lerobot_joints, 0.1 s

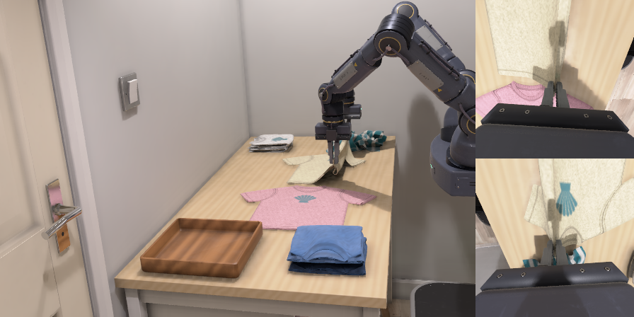R joints 6 37 16 101 -38 52 -55, 473 -180 82, 0 0 -100, 100 -4 0, 5. L joints -1 43 17 97 -39 54 -51, 484 113 83, 1 -1 -100, -100 4 -1, 5. Torso joints 482. Base. Camera 265 1873 634, 29 -92 -28, -96 -27 -8
{"right_j1.pos": 6.2, "right_j2.pos": 37.4, "right_j3.pos": 15.6, "right_j4.pos": 100.9, "right_j5.pos": -38.2, "right_j6.pos": 51.8, "right_j7.pos": -54.7, "right_grip.pos": 5, "left_j1.pos": -1.5, "left_j2.pos": 42.6, "left_j3.pos": 16.7, "left_j4.pos": 96.6, "left_j5.pos": -38.8, "left_j6.pos": 53.9, "left_j7.pos": -51.0, "left_grip.pos": 5, "t1.pos": 482.5, "forward.pos": 0.0, "left.pos": 0.0, "turn_left.pos": 0.0}

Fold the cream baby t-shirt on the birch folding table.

{"right_j1.pos": 6.1, "right_j2.pos": 33.8, "right_j3.pos": 17.1, "right_j4.pos": 101.1, "right_j5.pos": -36.0, "right_j6.pos": 55.7, "right_j7.pos": -56.4, "right_grip.pos": 6, "left_j1.pos": -1.9, "left_j2.pos": 38.9, "left_j3.pos": 18.0, "left_j4.pos": 97.7, "left_j5.pos": -37.0, "left_j6.pos": 56.7, "left_j7.pos": -51.5, "left_grip.pos": 6, "t1.pos": 482.5, "forward.pos": 0.0, "left.pos": 0.0, "turn_left.pos": 0.0}
